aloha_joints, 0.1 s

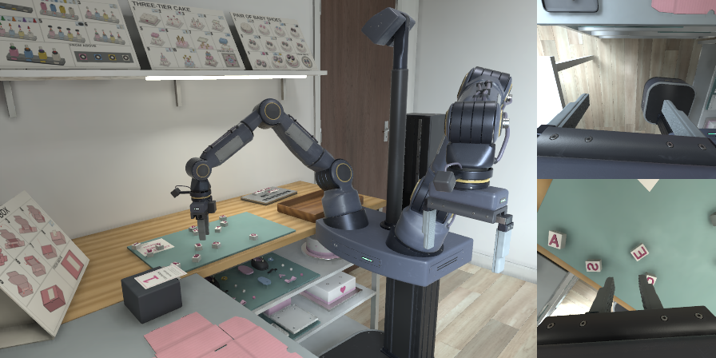R joints 5 40 -8 78 -17 60 37, 546 -323 877, -1 0 -100, -65 -76 0, 36. L joints 21 14 -3 76 -18 82 -23, 421 463 1052, 0 0 -100, 0 -100 0, 110. Torso joints 468. Base. Camera 1032 763 1339, -56 -80 -23, -81 58 -4
[0.372, 0.241, -0.055, 1.322, -0.306, 1.436, -0.405, 1.00, 0.095, 0.693, -0.135, 1.354, -0.296, 1.053, 0.652, 0.33, 0.468, 0.000, 0.000, 0.000]

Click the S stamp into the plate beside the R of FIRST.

[0.372, 0.240, -0.055, 1.322, -0.306, 1.437, -0.405, 1.00, 0.061, 0.813, -0.121, 1.222, -0.289, 1.074, 0.767, 0.33, 0.468, 0.000, 0.000, 0.000]
